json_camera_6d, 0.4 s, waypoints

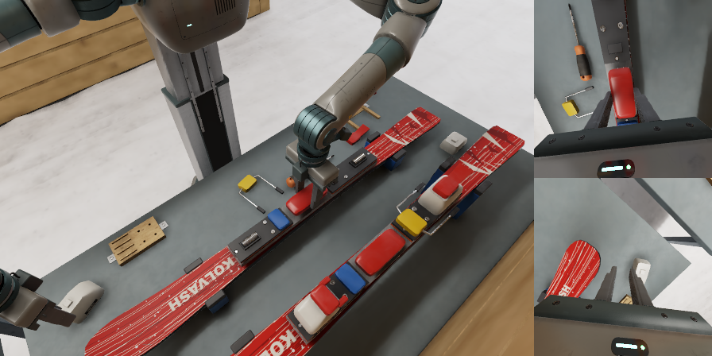R -432 288 623, 4 58 82, -92 -29 25, 29. L 108 49 803, 4 58 81, 62 62 -48, 48. Base. Camera 801, -4 -58 -81
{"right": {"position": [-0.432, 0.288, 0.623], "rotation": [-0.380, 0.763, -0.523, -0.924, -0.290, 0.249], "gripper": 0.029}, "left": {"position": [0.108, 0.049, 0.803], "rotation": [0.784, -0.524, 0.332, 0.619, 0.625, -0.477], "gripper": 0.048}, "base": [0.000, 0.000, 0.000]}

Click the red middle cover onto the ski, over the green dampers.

{"right": {"position": [-0.432, 0.288, 0.623], "rotation": [-0.380, 0.763, -0.523, -0.924, -0.290, 0.249], "gripper": 0.029}, "left": {"position": [0.109, 0.048, 0.803], "rotation": [0.784, -0.525, 0.332, 0.619, 0.624, -0.477], "gripper": 0.039}, "base": [0.000, 0.000, 0.000]}
